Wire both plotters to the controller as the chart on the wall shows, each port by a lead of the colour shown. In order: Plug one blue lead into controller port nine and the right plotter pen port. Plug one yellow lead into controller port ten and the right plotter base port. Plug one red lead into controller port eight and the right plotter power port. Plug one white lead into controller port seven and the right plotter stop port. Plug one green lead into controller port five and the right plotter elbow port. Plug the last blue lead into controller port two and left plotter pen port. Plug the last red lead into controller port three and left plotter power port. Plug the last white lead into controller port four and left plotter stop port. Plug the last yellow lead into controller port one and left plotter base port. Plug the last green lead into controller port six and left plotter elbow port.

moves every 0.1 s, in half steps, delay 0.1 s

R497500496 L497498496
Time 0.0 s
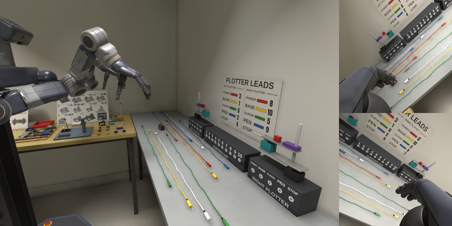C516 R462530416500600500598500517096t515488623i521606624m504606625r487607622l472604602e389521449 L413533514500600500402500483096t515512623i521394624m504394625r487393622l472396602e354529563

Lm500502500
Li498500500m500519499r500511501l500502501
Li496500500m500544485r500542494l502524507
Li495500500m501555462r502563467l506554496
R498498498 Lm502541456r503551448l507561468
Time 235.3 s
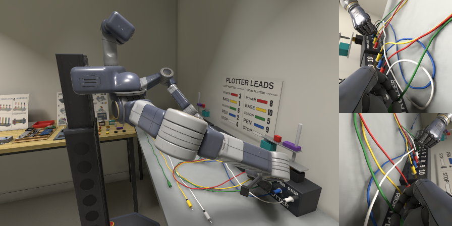C516 R586613386553583517471499596000t518538605i519552607m507543569r490540561l479540555e504536333 L560612468550586512471503596000t518464607i519447609m506456570r490460562l479460556e493519536

R520498506 L526500517
R524496508i504483488m500500497r500501498l500501498 L531500522m500500497r500499497l500499498
R528496509 L533500524
R530496508 L531500524
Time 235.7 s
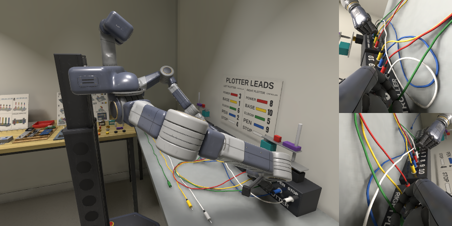C516 R587613386552583518470498595000t518538604i519551606m507543565r491540558l479540552e506536334 L563612468550586511472504596000t520463607i519447608m506456566r490460558l479460553e495516532

Rt502518490i504483489m500501499r499501499l500501499 L531500524502496498500m500499498r500499499l500499498
hold
hold
R511498506t502518491m500501499r500501499 L514500518r499499499
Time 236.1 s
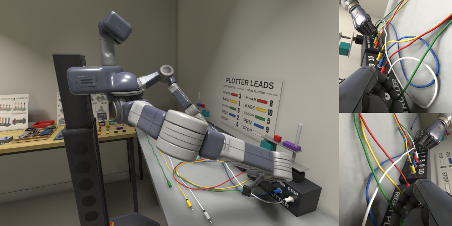C516 R587612386552583518470498595000t519538603i520551605m507544563r490541557l478542551e506537334 L563612468550586510473504596000t521463606i519447608m506455563r490458557l478459551e495516531

R499496506 L498500511
R502498508
R507498507 L506498511
R513496506 L514496511
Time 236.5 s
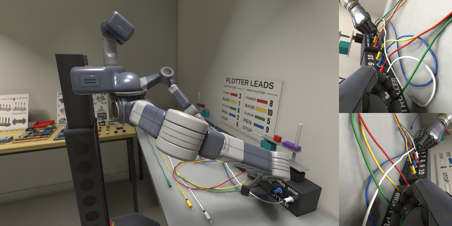C516 R587613387553583517471499596000t519538604i519551606m507545562r490542556l478542551e505536333 L562612469550586512471504596000t519462605i519447609m506455563r490458556l478458551e494518535

R520496506 L519496515
R524496508 L524496520
R526496509 L529496523
R528498509 L533496524
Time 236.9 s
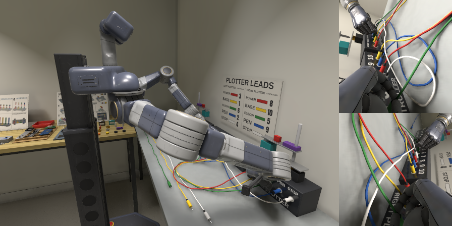C516 R587612387553583518470498596000t519538604i519551606m507545562r490542556l478542551e506536334 L562612469550586511472504596000t519462605i519447608m506455563r490458556l478458551e494517532

R528498509 L536496526
L536494528
hold
hold
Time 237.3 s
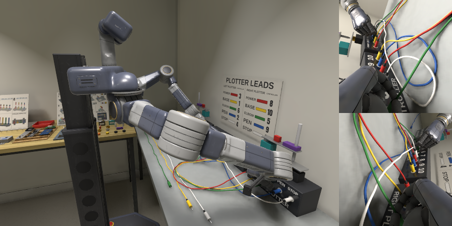C516 R588612387553583518470498595000t519538604i519551606m507545562r490542556l478542551e507537335 L562612469549586510473504596000t519462605i519447608m506455563r490458556l478458551e495516531

Rt501516493i503485492r500501499 Lt501484491i504517489r500499500
Rt501514494i503487493 Lt500486492i503515490
Rt500512495i502488494 L536496528t500487494i503514492
Rt500511496i502489494 Lt500488495i503513493e504482481
R522498506t500510496i502490495 L531496524502496498500t500489495i502512493
R511498504500500500500t499506499i500496498m500499503r500499502l500499501 L517498513500498498500t499494498i501506496m500500502r500501502l500501501
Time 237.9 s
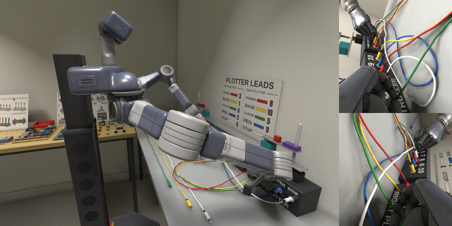C516 R588612387553583518470498595000t519537604i520552606m507545562r490543555l478542551e507537335 L563612469549586510472504596000t519462605i519447607m506455563r490457556l478458551e495515531

R500498502t499498501i499506500m500499506r500499503l500499503 L501498504500500500500t499503502i500495499m500501507r500501504l501501503
R498496502t499493502i499512501m499499510r500498506l500499506 L496496501t498508503i498489500m500501511r500502508l501502507
R496490501t498491502i498512501l500499505 L494490501t499509503i499489500r500501505
R485476499t498492502i498510502m500500505 L485476497t499508502i498489502
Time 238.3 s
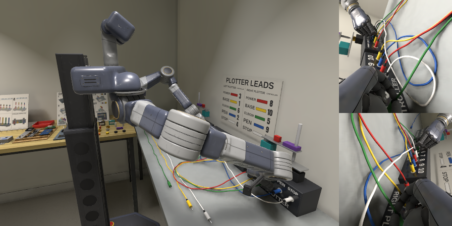C516 R588612387553583518470498595000t519535605i519557606m507544568r490542559l478541554e506536333 L563612469549586510472504596000t518465606i519443606m507456569r490458560l479460554e494517534

R472460491m500500502r500500502l500500502 L470462492t500503499i500496500r500500502l500500502e483484518
R457448488t500499500i500501500m500500502r500500502 L457448490t500500499i499500500l500500502e473484530
R449446492t500501500i500499500r500500502l500500502 L444448497500498500500i500502500r500500502e466482535
R451462510502502500500i500498500r500500502 L439464522502494500500e457498551
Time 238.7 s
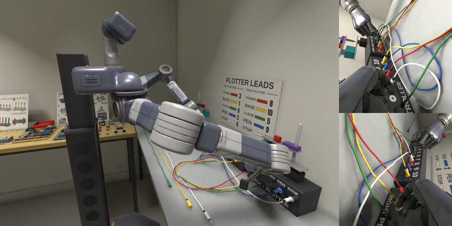C516 R583605385553583518470498595012t517528607i517566608m506543574r490541563l478540557e500530330 L558604468549586510472504596012t518472607i517434608m506456574r490459564l478461559e490514538

R457482529504504501500r500500502l501500501 L441480550504490501500r500501501e448518565
R460490545506508501500l501499501 L447492574508484500500e441514563
R461492552508512500500r500500501 L454496588510478500500
R466494554510512500500 L459496594513476502500
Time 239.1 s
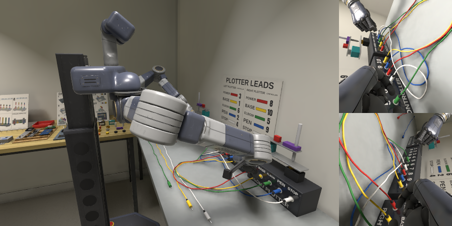C516 R573600390553583518474496596010t517529607i517565608m506543574r490541565l479540559e492525327 L545599478548586518465501594010t518471607i517435608m506456574r490460566l478461559e478515552

R472494554510512500500 L464498595513474502500e434518546
R475496552510514500500 L467500594513472502500e432540548
R479498551510514498500 L468500596513472502500e429540542
R479498551510514498500 L468498598515472503500e431526534
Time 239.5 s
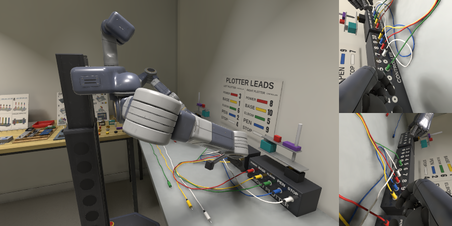C516 R567599402555581519484488598010t517529607i517565608m506543574r490541566l479539560e490524326 L537599499542584534447492584010t518471607i517435608m507456574r490460566l478461559e462520562

R479498551510516498500 L466498596515470503500e439504522
R481498551509516496500 L467498594513470504500e447496512
R483498548507516496500 L468500596513468504500e444514515
R483498548506516497500 L468500596511468504500e443514513
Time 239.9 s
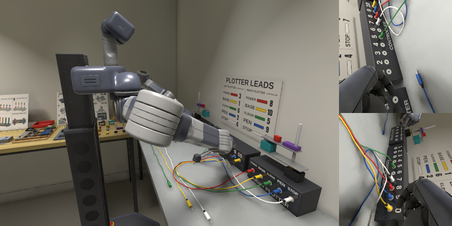C516 R563598413559579518496481598010t517529607i517565608m506543574r490541566l479539560e492526327 L529598522531580551430483569010t518471607i517435608m507456574r490460566l478461559e447522568

R481498549506518497500 L468498596511470502500e448498506
R479498549505520495500 L468498598511470502500e455488501
R481498547503520495500 L466498596509468502500e455488501
R483498546503520495500 L468498596506468501500e459492498
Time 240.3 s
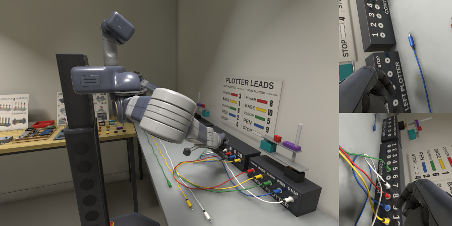C516 R559598424563577512509477597010t517529607i517565608m506543574r490541566l479539560e499525330 L521598544515576563416477549010t518471607i517435608m507456574r490460566l478461559e435523570

R483496548503522495500 L468498596506470501500e459494498
R481498549502524498500 L468498596504472499500e458494496
R481498549498526498500 L466498596504474499500e460496496
R483498548498526498500 L466498596504474497500e462500495
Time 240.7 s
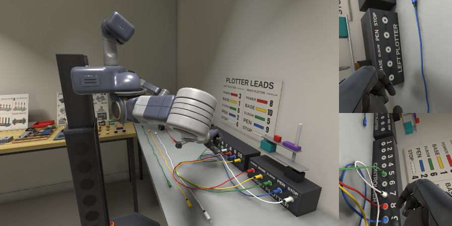C516 R556598435566575503525475594010t517529607i517565608m506543574r490541566l479539560e512527339 L514598566500574567407475527010t518471607i517435608m507456574r490460566l478461559e425521569

R483498546498526498500 L468498596503474495500e467504496
R483498546496528499500 L467498594501476494500e466502494
R483498546494528499500 L467498594501478494500
R483498546494528501500 L466498596501480494500
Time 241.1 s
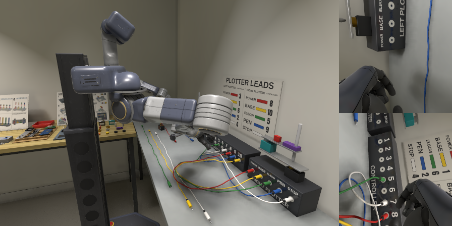C516 R552598445565575488543477587010t517529607i517565608m506543574r490541566l479539560e528534358 L506598588489573567403477508010t518471607i517435608m507456574r490460566l478461559e416521568

R483496546494528501500 L465496594500480492500
R483498546494530501500 L467496594502480489500e479506496
R483498546494530503500 L467496594502482489500
R483498546493528504500e507528607 L467498594502484489500
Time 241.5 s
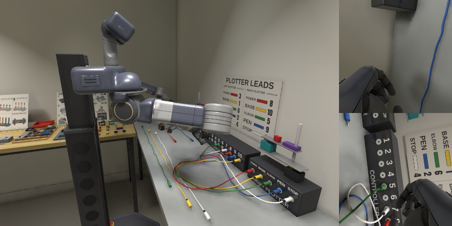C516 R548598455559575471561481577010t517529607i517565608m506543574r490541566l479539560e537544382 L499598609483574565402483492010t518471607i517435608m507456574r490460566l478461559e411523567

R483498548493528504500e500520604 L467498592502486487500
R481498549495530505500e491516602 L467496592502486487500
R481498551495530505500 L465496594502486489500
R480498553495528505500 L467496594502488489500
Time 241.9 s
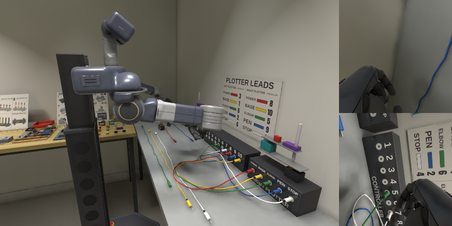C516 R544597466548575455578488562010t517529607i517565608m506543574r490541566l479539560e537549405 L491598631481575563402492480010t518471607i517435608m507456574r490460566l478461559e409526566

R480500553495528507500 L469496592504490489500e518514507
R481498551497526507500e473486583 L468496588504490491500e520522508
R483498546497522505500e474468574 L469494583504492491500e520538508
R483496540499516504500e474472564 L475496570502494491500
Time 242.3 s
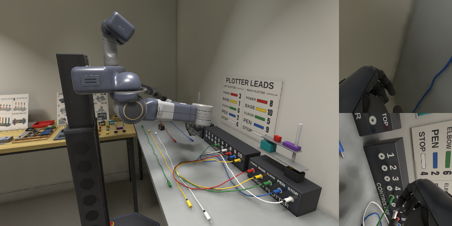C516 R539598477533575443590494543010t517529607i517565608m506543574r490541566l479539560e531550425 L484597652481575563404499472010t518471607i517435608m507456574r490460566l478461559e412530568

R486498531500512502500e478484545 L480496553503494495500
R493498516500506502500e488490523 L489496525
Re497500505 L496496503
hold
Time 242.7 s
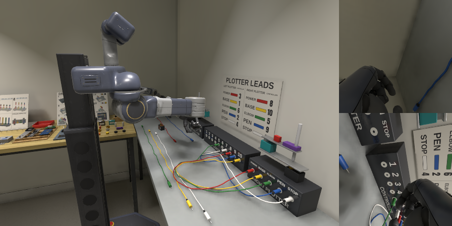C516 R536597485525575439594497534010t517529607i517565608m506543574r490541566l479539560e527546435 L480597665482575563405504468010t518471607i517435608m507456574r490460566l478461559e415537569

hold
hold
hold
R499500496 L499498496
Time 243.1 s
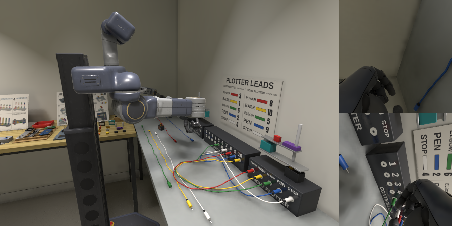C516 R536597484525575439594497535010t517529607i517565608m506543574r490541566l479539560e527546434 L480597664482575563405504468010t518471607i517435608m506456574r490460566l478461559e415537569

L499498494
hold
hold
hold
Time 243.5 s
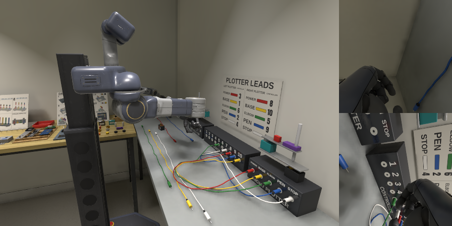C516 R536597484525575439594497535010t517529607i517565608m506543574r490541566l479539560e527547434 L480597664482575563405504468010t518471607i517435608m507456574r490460566l478461559e415536569

B500504500
B500515500
B500528500
B501538499
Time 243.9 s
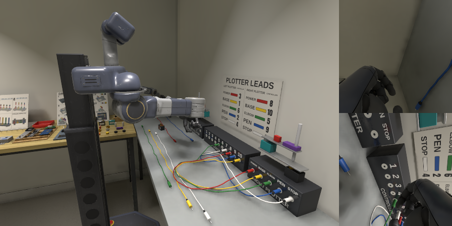C516 R536597486525576440594497535010t517529607i517565608m506543574r490541566l479539560e526547437 L479596666481575564405504468010t518471607i517435608m506456574r490460566l478461559e414537571

B501542499
B501541500
L501494494 B500534500
B500521499
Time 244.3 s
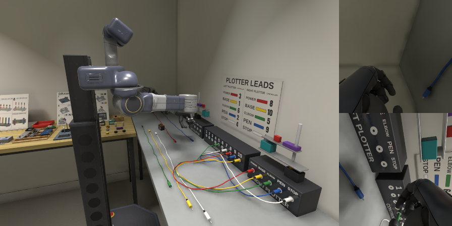C516 R529598507525575439594497535010t517529607i517565608m506543574r490541566l479539560e521547454 L474598687482575563405504468010t518471607i517435608m507456574r490460566l478461559e409537588

B500508500
hold
hold
hold
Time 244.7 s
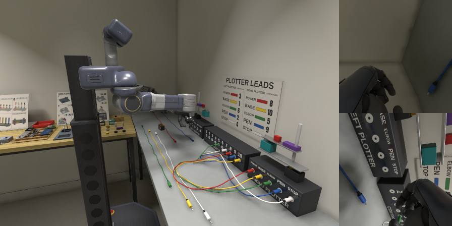C516 R529597509525575439594497535010t517529607i517565608m506543574r490541566l479539560e520547458 L473597689482575564405504468010t518471607i517435608m507456574r490460566l478461559e407536594

hold
hold
hold
hold
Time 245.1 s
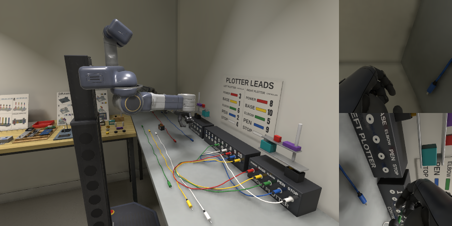C516 R529597509525575439594497535010t517529607i517565608m506543574r490541566l479539560e519547459 L473598689482575563405504468010t518471607i517435608m507456574r490460566l478461559e407537594

hold
hold
R508518500e498500502 L506518501
R519538502e497494507 L513540504
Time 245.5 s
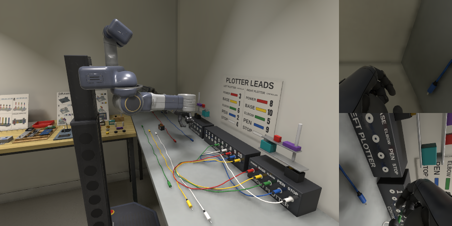C516 R529598509525575439594497535010t517529607i517565608m506543574r490541566l479539560e520547459 L473598689482575564405504468010t518471607i517435608m507456574r490460566l478461559e407536594

R527548505e495506507 L517550505
R527550505e494518503 L519548504500500500500
R523544502 L515540503
R516532501 L511530502
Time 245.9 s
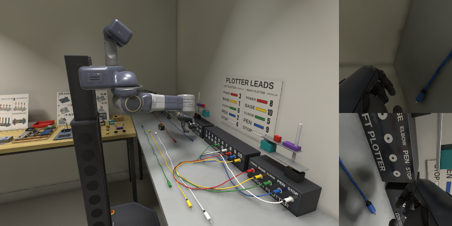C516 R535609510525575439594497535010t517529607i517565608m506543574r490541566l479539560e519548460 L477609691482575563405504468010t518471607i517435608m507456574r490460566l478461559e414544595

R508516498 L504514499
hold
L497496496
hold
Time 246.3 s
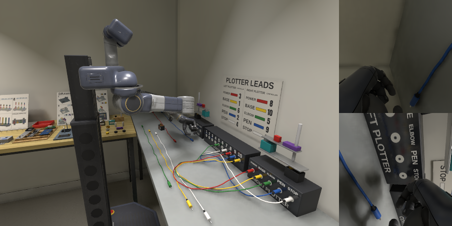C516 R537612511525575439594497535010t517529607i517565608m506543574r490541566l479539560e518550460 L478612691482575563405504468010t518471607i517435608m507456574r490460566l478461559e417548594

hold
hold
L499496496
hold
hold
L499496496
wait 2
R498520498 L499516496
R498538500500500498500 L497534496
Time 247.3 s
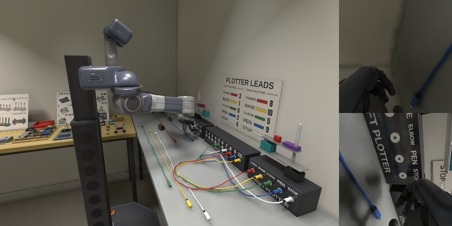C516 R537612511525575439594497535010t517529607i517565608m506543574r490541566l479539560e518550460 L478612691482575563405504468010t518471607i517435608m507456574r490460566l478461559e417548594

R498540500 L499540496
R498534498 L499534496
R497528496 L499526494
R499520496 L497516494
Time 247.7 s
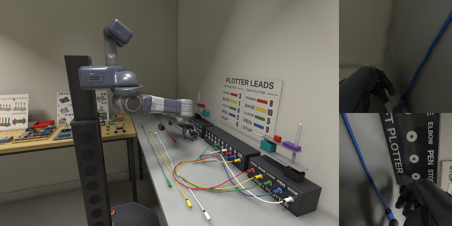C516 R536621511525575439594496535010t517529607i517565608m506543574r490541566l479539560e516555461 L478621691482575563405504468010t518471607i517435608m507456574r490460566l478461559e419555593

R500510498 L499506496
hold
Rt502500501
hold
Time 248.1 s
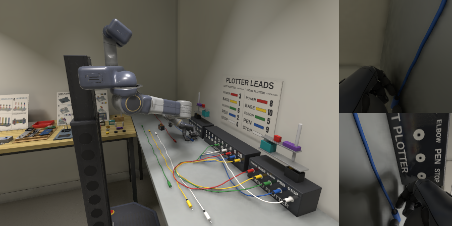C516 R536623511526575439594496535010t516529606i517565608m506543574r490541566l479539560e515557461 L478623691482575563405504468009t517470606i517435608m507456574r490460566l478461559e420557593

Rt502504501i501496500 L499502496t501497501i501504500
Ri501495500 Lt501496500i501505500
Li501505500
Rt501503500i500495500 Lt501497500i500505500
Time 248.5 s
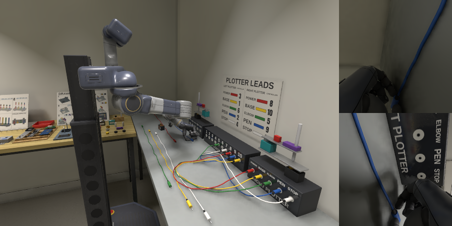C516 R537623511526575439594496535006t516532606i518562608m506543574r490541566l479539560e515557461 L478623691482575563405504468005t517468606i518439608m506456574r490460566l478461559e420557593

Ri500495500 Li500505500
Rt501502500i501495500 Lt500498500i500505500
Rt501502500i501495500 Lt500503500i500503500
Rt501503500i501495500 Lt501495497i501507496m500500499r500500499l500500499
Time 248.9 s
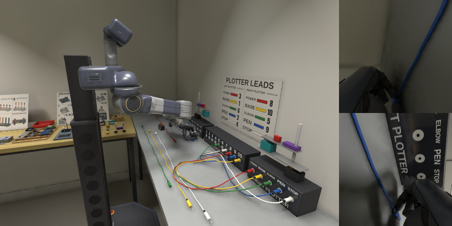C516 R537622511526575439594496535002t517534606i518559608m506543574r490541566l479539560e516557461 L478622691482575563405504468002t517466606i518442608m507456574r490460566l478461559e420557593

Rt501499500i500499500 Lt502487493i503513492m500500497r500500497l501500497
Rt501506496i501492495m500500498r500500499l500500499 Lt503480489i504517488
Rt502513492i503486491m500500497r500500497l500500497 Lt503481489m500500497r500500497
Rt503519489i504482488m500500497l501500497 Lt503480489i504519488m500500497r500500497l501500498
